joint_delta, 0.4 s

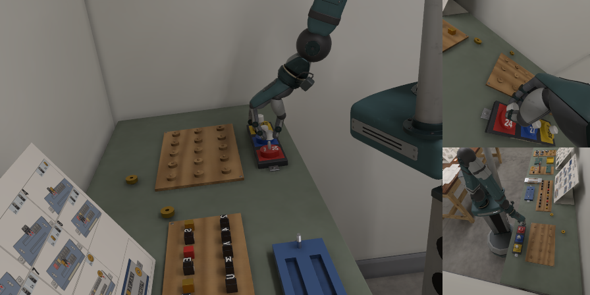R joints -52 12 146 -15 0, 285 316 86, 0 0 -100, 62 79 0, 12, tips 15 30 124, 22 55 125, 4 58 125. Torso joints 683. Base. Camera -568 743 508, 85 -30 -42, -38 -92 -11

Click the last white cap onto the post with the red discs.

R542533493475492488t503520494i498488495m500493497
